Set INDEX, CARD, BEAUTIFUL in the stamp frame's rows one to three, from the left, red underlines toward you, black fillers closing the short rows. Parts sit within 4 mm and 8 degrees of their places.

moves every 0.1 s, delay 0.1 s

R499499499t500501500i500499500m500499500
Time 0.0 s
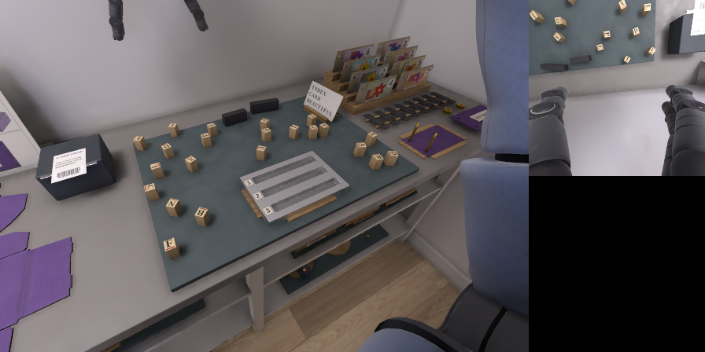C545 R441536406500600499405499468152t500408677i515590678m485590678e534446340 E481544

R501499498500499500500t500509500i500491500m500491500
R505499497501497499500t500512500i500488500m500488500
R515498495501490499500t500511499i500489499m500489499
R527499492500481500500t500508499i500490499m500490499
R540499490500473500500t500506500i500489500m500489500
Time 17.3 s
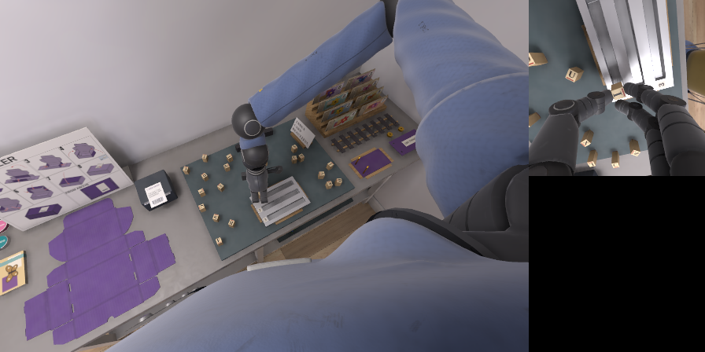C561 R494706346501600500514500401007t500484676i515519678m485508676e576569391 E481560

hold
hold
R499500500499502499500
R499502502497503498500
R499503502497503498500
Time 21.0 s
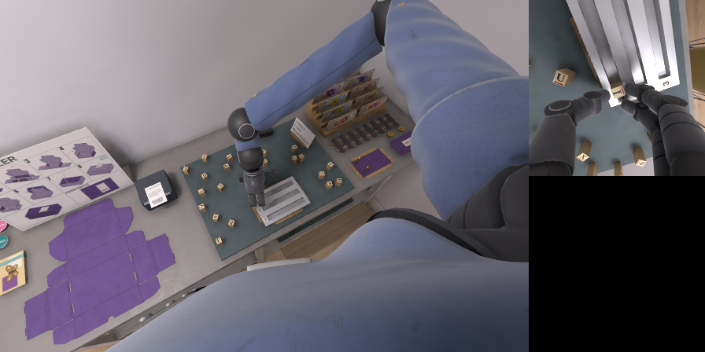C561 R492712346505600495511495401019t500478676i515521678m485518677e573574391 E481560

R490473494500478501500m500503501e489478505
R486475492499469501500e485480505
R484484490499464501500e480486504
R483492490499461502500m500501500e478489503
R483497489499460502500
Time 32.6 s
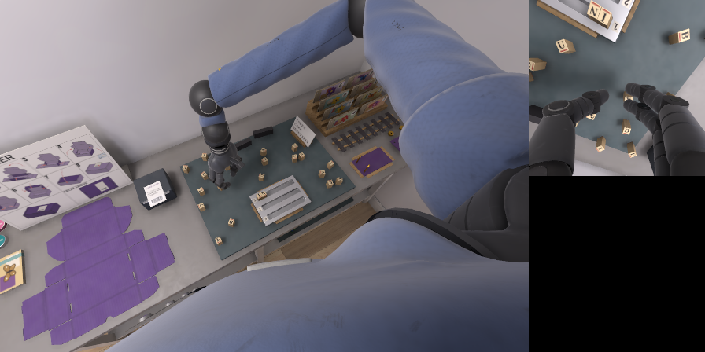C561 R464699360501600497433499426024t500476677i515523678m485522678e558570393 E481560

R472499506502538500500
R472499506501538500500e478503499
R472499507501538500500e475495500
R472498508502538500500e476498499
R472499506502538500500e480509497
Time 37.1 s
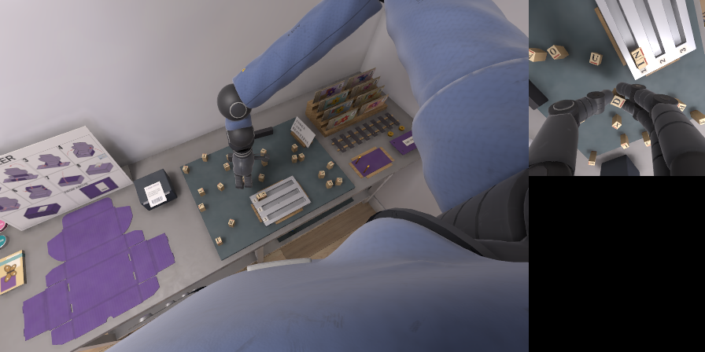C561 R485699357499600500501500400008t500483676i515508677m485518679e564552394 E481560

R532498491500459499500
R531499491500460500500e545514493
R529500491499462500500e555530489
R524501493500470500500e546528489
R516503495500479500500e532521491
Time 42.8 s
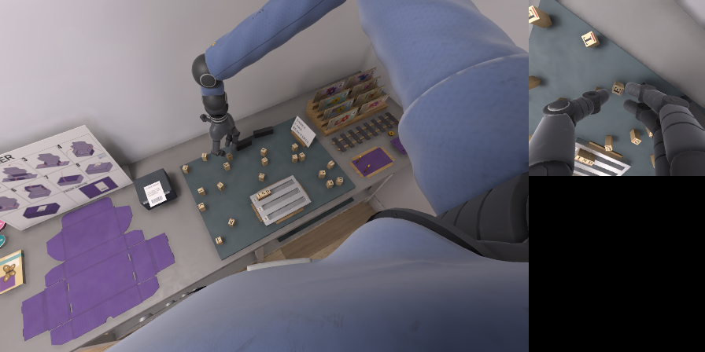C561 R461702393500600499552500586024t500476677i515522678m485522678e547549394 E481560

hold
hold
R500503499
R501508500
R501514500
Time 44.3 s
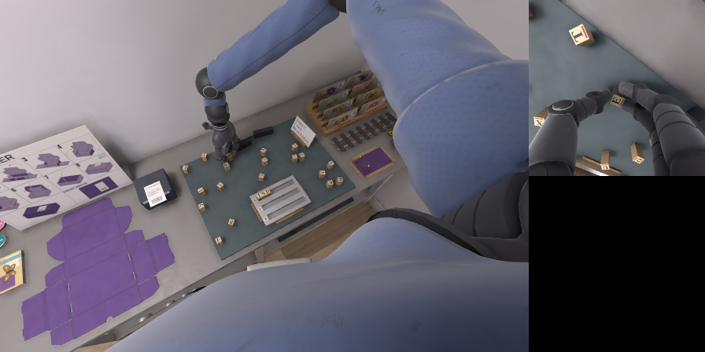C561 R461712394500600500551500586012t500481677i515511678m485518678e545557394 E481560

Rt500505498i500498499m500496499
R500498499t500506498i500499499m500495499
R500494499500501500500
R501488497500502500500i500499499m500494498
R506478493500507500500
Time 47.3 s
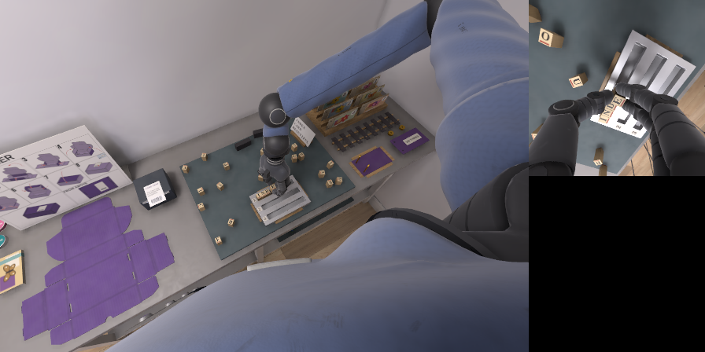C561 R508706354501600497578498437007t500483676i515508676m485518679e596567386 E481560

R497504499
R498505498
R499504498
R499504498
R499504499
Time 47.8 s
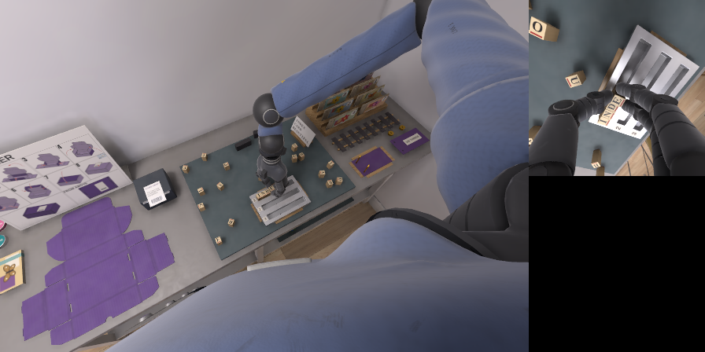C561 R507709354503600493579493439007t500483676i515508676m485518678e592568387 E481560

R499503499
hold
hold
hold
R499499499t500502499m500497499
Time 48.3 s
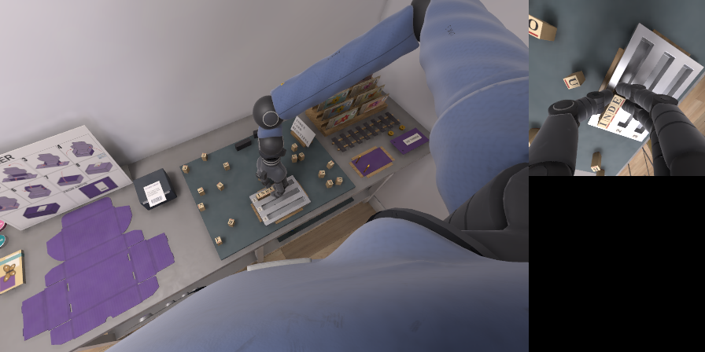C561 R507711354503600493579493439007t500483676i515508676m485518678e592569387 E481560

Rt500501500m500499500
Rt500498500i500502500m500501500
Rt500497500i500503500m500503500
Rt500496500i500505500m500504500
hold
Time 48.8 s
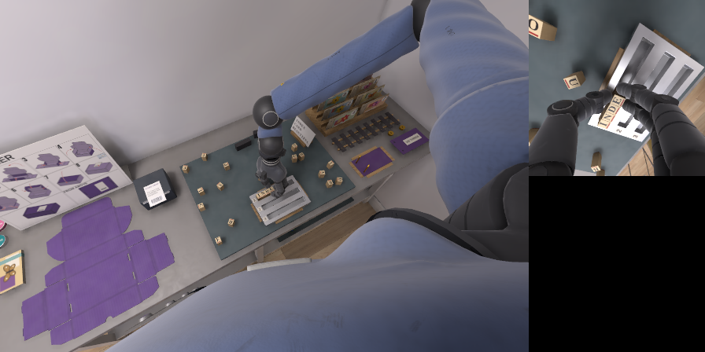C561 R507711354503600493579493439012t500480677i515509676m485520678e592569387 E481560

Ri500509501m500501500
Ri500508501m500499500
Ri500507501
R499498498
R499495498
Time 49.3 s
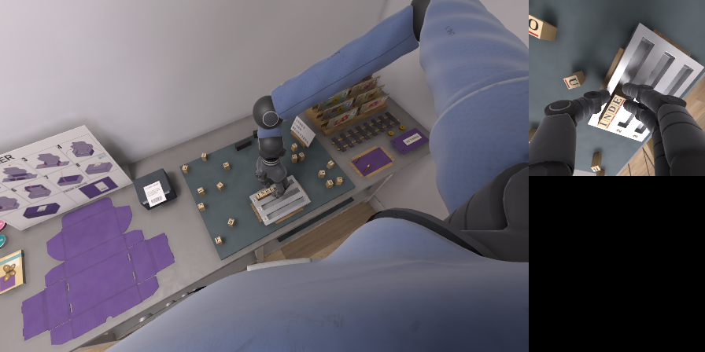C561 R507711354503600493579493439020t500478677i515519677m485522678e592569387 E481560

R499491499
R497483500500504500500t500498500i500502501m500501500
R493474499500511500500
R488475499501520499500i500502500
R481483499502529498500e487494505
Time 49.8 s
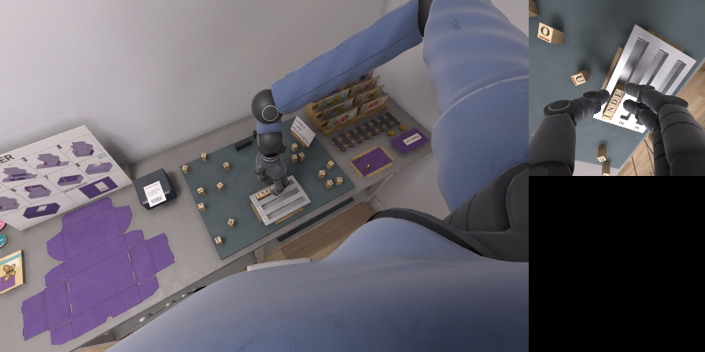C561 R505704354502600493574494433022t500477677i515521678m485522678e593566387 E481560

R476491500502536498500
R473496500502539498500
R474498500502540498500
R474499499502540498500e479510503
R475499499502540498500e480509503
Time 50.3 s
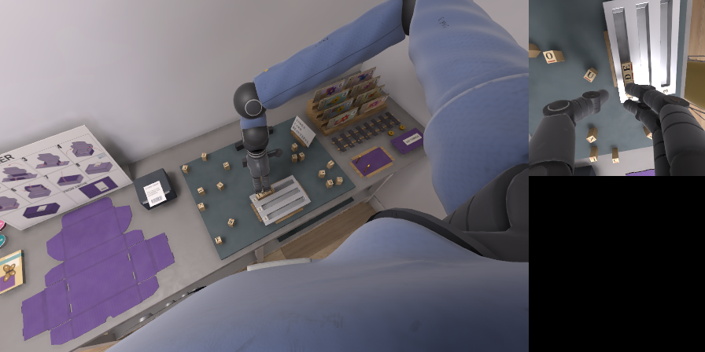C561 R493699354502600495518494402024t500476677i515522678m485522678e583567390 E481560

R474499500502540499500e481509502
R474499500502540499500e483509502
R474499499502540499500
R473499499502541500500
R474498499502541500500e479502502
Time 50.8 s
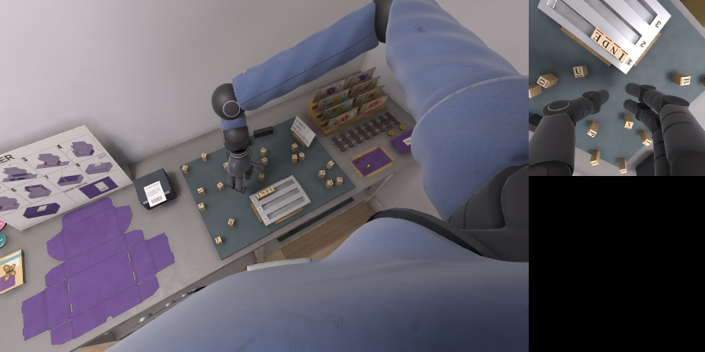C561 R480699355502600496446498416024t500476677i515522678m485522678e571572391 E481560

R475498500502540500500e473490504
R474499500502541500500e475497502
R474499499501540500500e481509499
R474499499501541500500e478504500
R476499500502537500500e475493502
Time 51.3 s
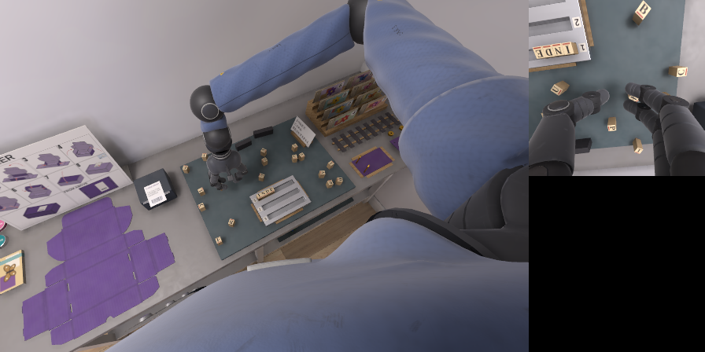C561 R466700355501600498403500477024t500476677i515522678m485522678e558574392 E481560

R479501500501533500500e480496501
R484504499501525501500
R491506499501514501500
R496504499500506500500
R498501499500502500500
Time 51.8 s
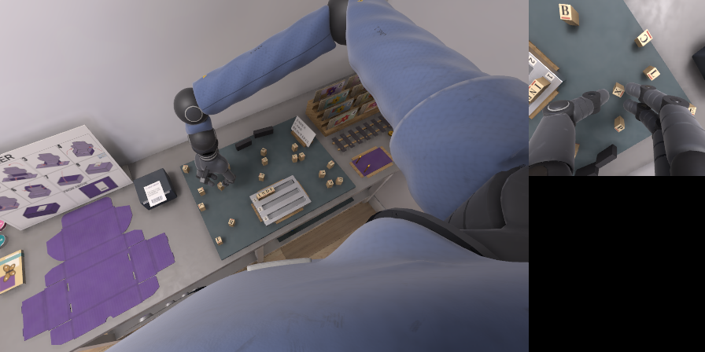C561 R457701356500600500404500529024t500476677i515522678m485522678e548574392 E481560

hold
hold
hold
R500503500
R499508500
R499513500500501500500
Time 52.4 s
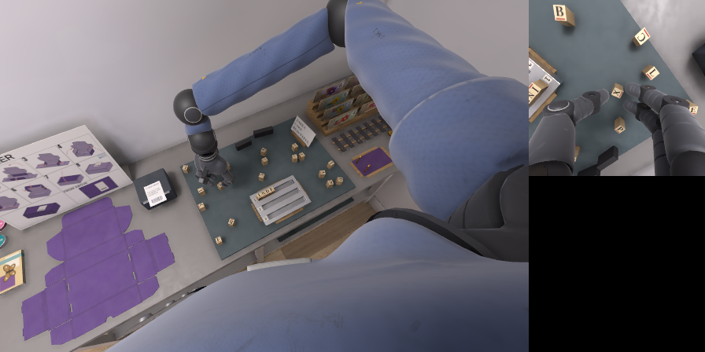C561 R456702356500600500405500530024t500476677i515522678m485522678e548575392 E481560

R499516500t500504500i500496500m500495500
R500516499t500505500m500494500
R500513498t500505500i500496500m500494500
R500508498t500505500i500496500m500494500
R499503498t500501500i500496500m500499499
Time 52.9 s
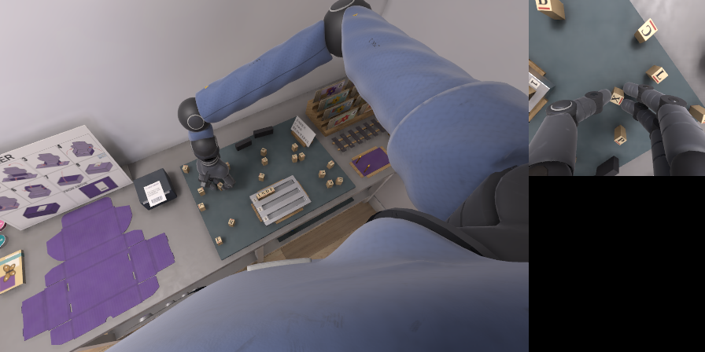C561 R456711356500600499405500531016t500480677i515519678m485518679e547580391 E481560

Ri500496500m500499499
R500500499t500500499i500496500
Ri500496500
Ri500495500
R499498499i500495500
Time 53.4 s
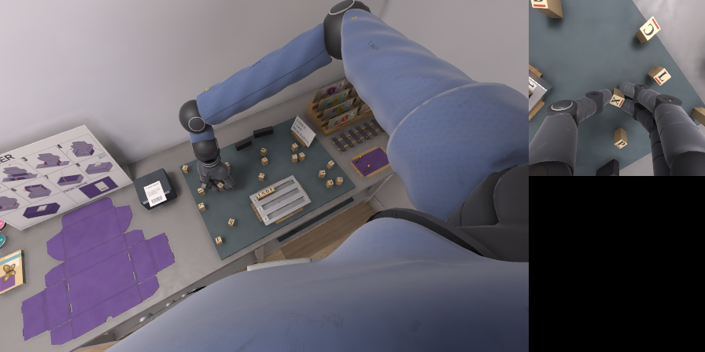C561 R456712356500600500405500531013t500480677i515513678m485518678e548581391 E481560

Ri500495500
R499498499500499500500i500500499
R501494499500497500500t500504499i500499499m500496499
R504488499500494500500t500505498i500499499m500495498e505488503
R511478498500485500500
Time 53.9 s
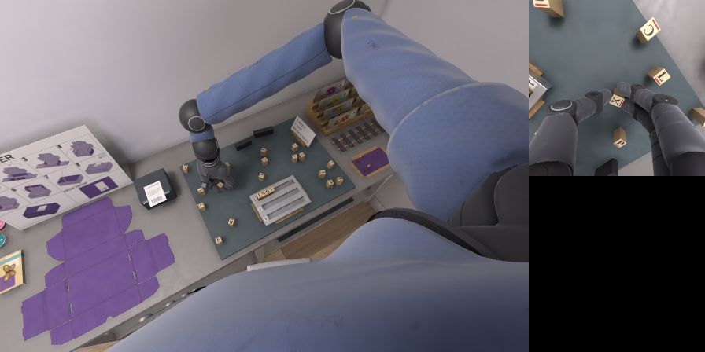C561 R456711356500600500404500529010t500480676i515509677m485517678e548581391 E481560

R517470499500476500500
R523473499500468500500
R526480499500462500500t500503499m500495498e524474504
R528490499500460499500e523478503
R527496499500461499500e522485501
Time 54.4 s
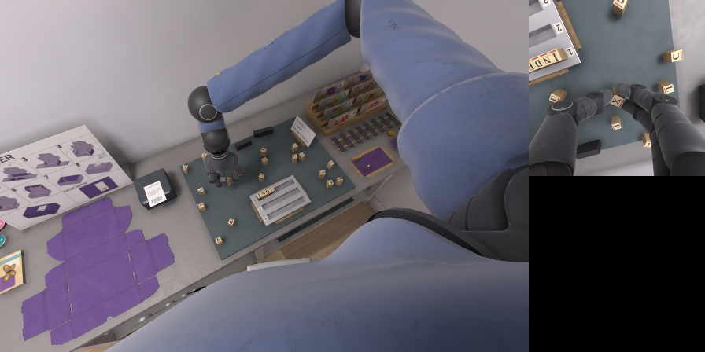C561 R466699356499600500402499481008t500482676i515508677m485517678e557568393 E481560

R528499499500460499500e524488500
R528499499500459499500e524490499
R528499499500460499500e526490499
R528499499500461500500e526488498
R528499498500461500500e525489497
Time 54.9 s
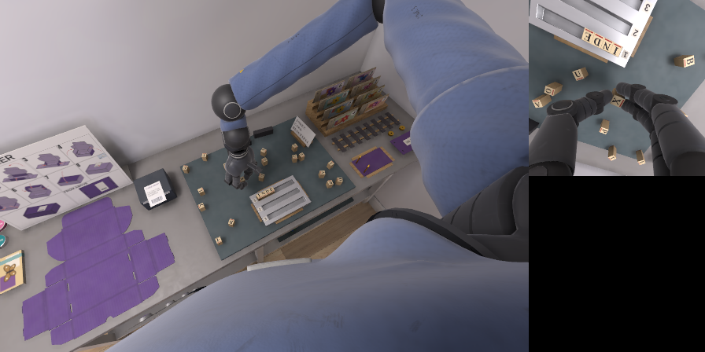C561 R481699356500600500441500419008t500482676i515508677m485517678e568561393 E481560

R528499499500460499500e526491497
R527498499500460499500e526490497
R527499499500460500500e527488496
R528499499500459500500e527490494
R527498499500460500500e529493493
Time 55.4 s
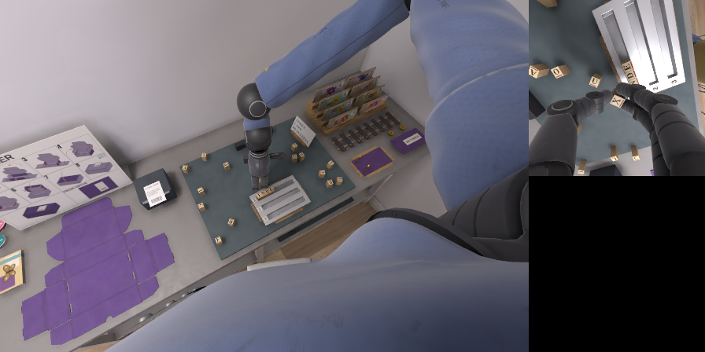C561 R497698356499600500512500401008t500482676i515508677m485517678e581554391 E481560

R527499498500461499500e537508490
R524499498500464500500e543518486
R520501499500472500500e538520486
R513503499500481500500
R506510499500489499500
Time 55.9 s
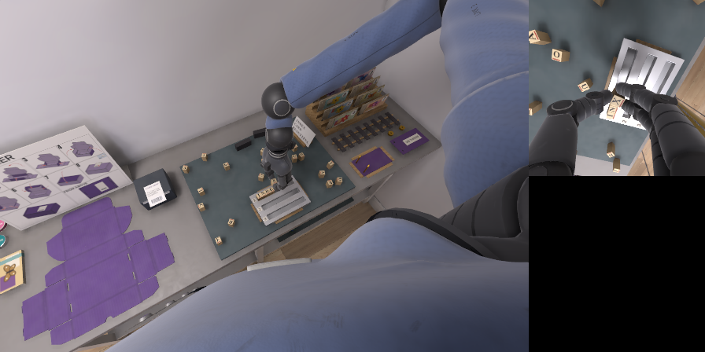C561 R510699356499600499571500429008t500482676i515508677m485517678e599558386 E481560

R500515499
R499514499501500500500
R500509499
hold
R500500498500500500500
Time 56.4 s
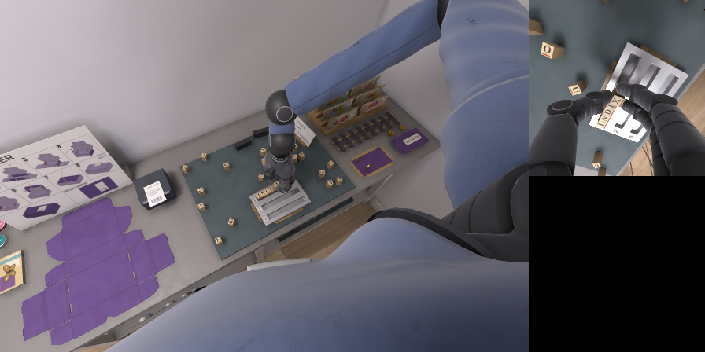C561 R512705356500600500577500436008t500482676i515508677m485517678e600563385 E481560

hold
hold
R499499499
R498501499499499499500
R497503498497498498500
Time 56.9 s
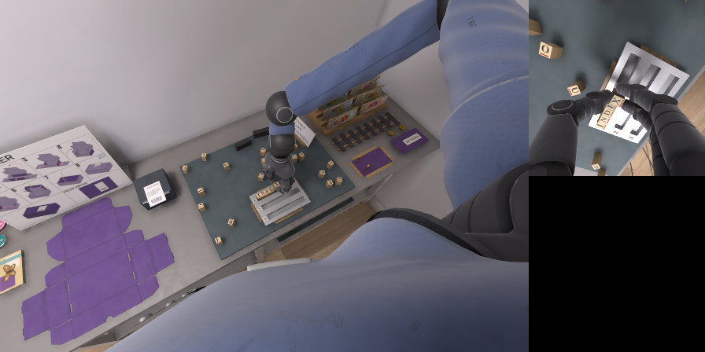C561 R512706356500600500577500437008t500482676i515508677m485517678e600563385 E481560

R496503498497497498500
R497504498498498499500
R498504498
R499504498
R499504499
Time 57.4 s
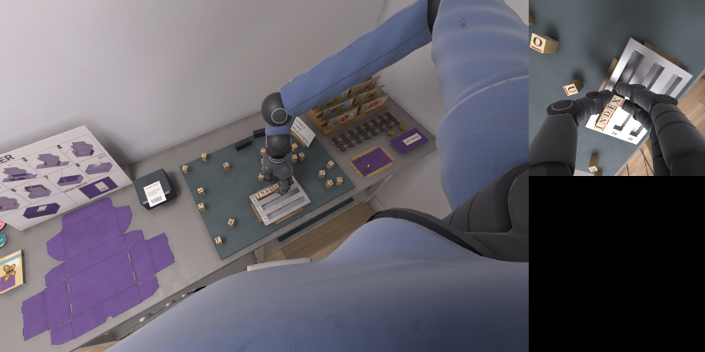C561 R511708356502600496579496439008t500482676i515508677m485517678e597565386 E481560

R499505499
R499504498
hold
hold
hold
R499499499t500501500m500498499
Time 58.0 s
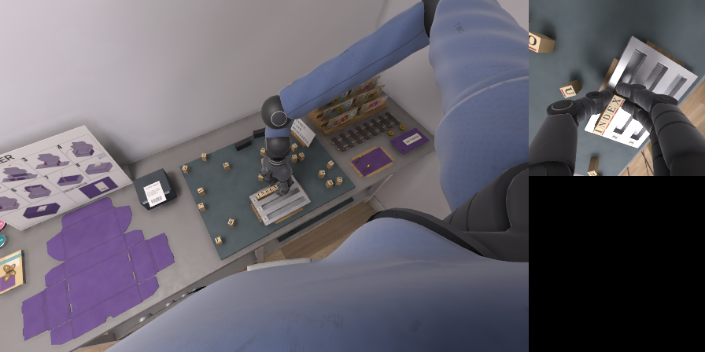C561 R511711355502600496579496439008t500482676i515508677m485517678e596567386 E481560

Rt500499500m500501500
Rt500498500i500502500m500502500
Rt500497500i500504500m500503500
Rt500497500i500505500m500503500
Ri500506500m500502500
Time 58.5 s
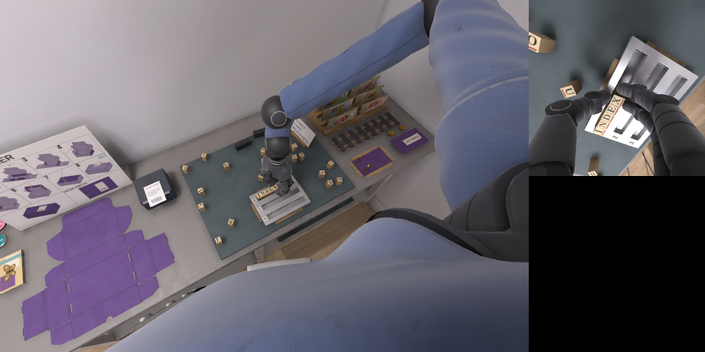C561 R511711356502600496579496439014t500479676i515511677m485521678e596567386 E481560

Rt500499500i500509501
Ri500508501
R499498499i500506501
R500497499
R500494499
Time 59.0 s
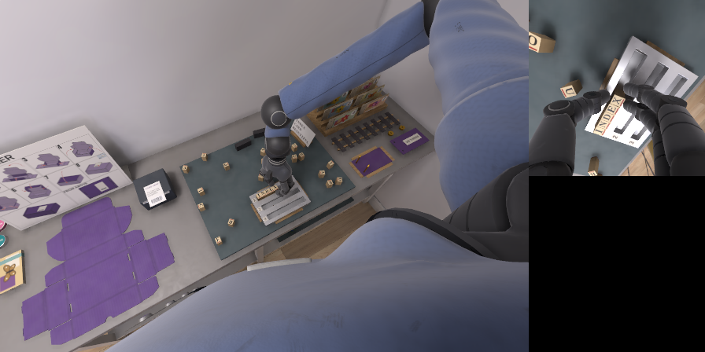C561 R511711356502600496579496439020t500478676i515520678m485521678e596567386 E481560

R499490499t500498500i500503500m500502500
R497482501t500497500i500504500m500503500e502487501
R496473504500501500500i500503500e502480501
R489474515501503500500
R481483528501506500500
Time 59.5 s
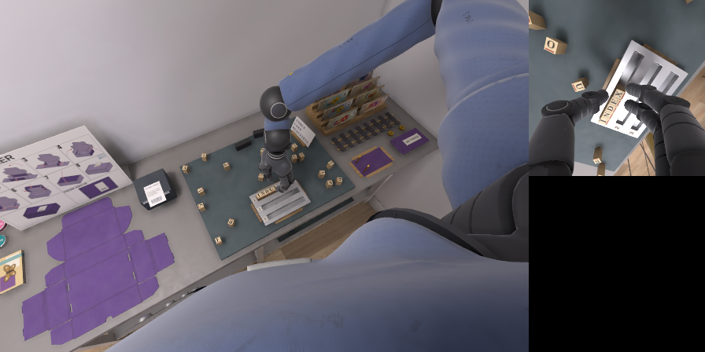C561 R509702357501600496578497438026t500475676i515524678m485524678e597561387 E481560

R473493539501508500500
R468497548501510500500e477496507
R465498551501510500500e472496508
R465498552502511500500
R466498550502511500500
